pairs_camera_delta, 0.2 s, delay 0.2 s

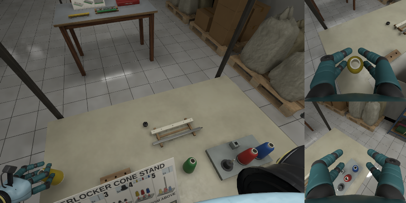R 529 45 463, 39 -8 92, 85 41 -33, 55, tips 19 -36 131, 19 36 131, -19 36 131, -19 -36 131. L -393 249 541, 15 -15 98, 98 16 -13, 12, tips 19 14 131, 19 -15 131, -19 -28 132, -19 28 131. Base. Camera 783, 0 -63 -78

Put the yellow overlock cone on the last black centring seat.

R: position x=+0 y=+0 z=+0 rotation rx=-0.1 ry=+0.0 rz=+0.0 grip=+1 thumb thumb_x=+0 thumb_y=+0 thumb_z=+0 index index_x=+0 index_y=+0 index_z=+0 middle middle_x=+0 middle_y=+0 middle_z=+0 ring ring_x=+0 ring_y=+0 ring_z=+0 | L: position x=+0 y=-40 z=-49 rotation rx=+0.2 ry=+0.2 rz=+0.1 grip=-12 thumb thumb_x=+0 thumb_y=-8 thumb_z=+0 index index_x=+0 index_y=+8 index_z=+0 middle middle_x=+0 middle_y=+1 middle_z=+0 ring ring_x=+0 ring_y=-1 ring_z=+0 | base forward=+0 left=+0 turn_left=+0.0
